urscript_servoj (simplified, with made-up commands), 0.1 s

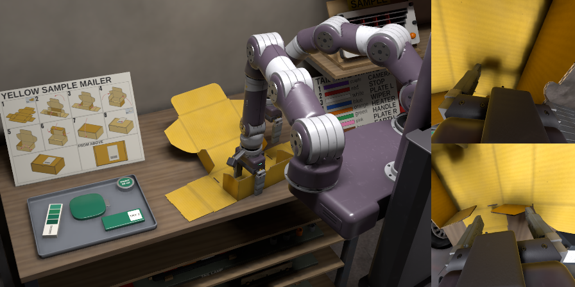R joints -17 52 34 57 0 36 -75, 516 -51 941, 0 0 -100, 100 3 0, 94. L joints -15 73 -4 109 6 1 -79, 405 98 864, 0 0 -100, -100 -4 0, 94. Torso joints 865. Base. Camera -667 990 2050, 65 -46 -60, -56 -83 3
right: servoj([-0.2949, 0.9120, 0.5916, 1.0029, -0.0072, 0.6309, -1.3037])
right: rq_move(0)
left: servoj([-0.2574, 1.2790, -0.0683, 1.9019, 0.1094, 0.0236, -1.3817])
left: rq_move(1)
set_torso([0.865])
set_base([0.000, 0.000, 0.0000])

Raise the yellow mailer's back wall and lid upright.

right: servoj([-0.2984, 0.8521, 0.6182, 1.0688, 0.0235, 0.6582, -1.3164])
right: rq_move(1)
left: servoj([-0.2514, 1.3120, -0.0757, 1.8515, 0.1369, 0.0915, -1.4144])
left: rq_move(0)
set_torso([0.864])
